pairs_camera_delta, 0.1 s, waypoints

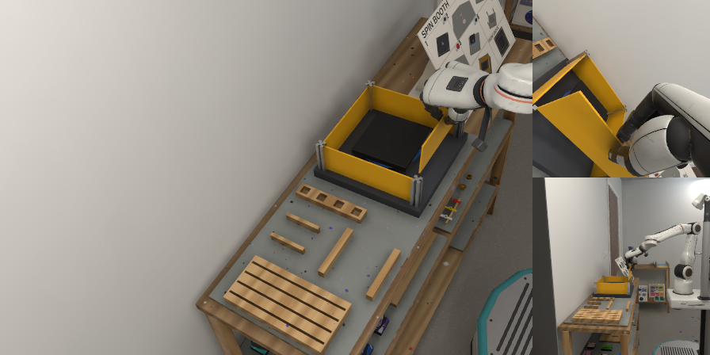R 415 -140 1320, 28 26 92, -80 -47 38, 0, tips 23 58 177, 24 77 179, 9 64 89, -15 60 80, -31 60 72. Base. Camera 1159, -15 -66 -74

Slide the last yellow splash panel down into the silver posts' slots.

position x=+0 y=+4 z=+6 rotation rx=+0.0 ry=-0.2 rz=+0.2 grip=+1 thumb thumb_x=+3 thumb_y=+17 thumb_z=-6 index index_x=+2 index_y=-19 index_z=-7 middle middle_x=+0 middle_y=+0 middle_z=+0 ring ring_x=+0 ring_y=+0 ring_z=-1 little little_x=+1 little_y=+0 little_z=+0 | base forward=+0 left=-1 turn_left=+0.0
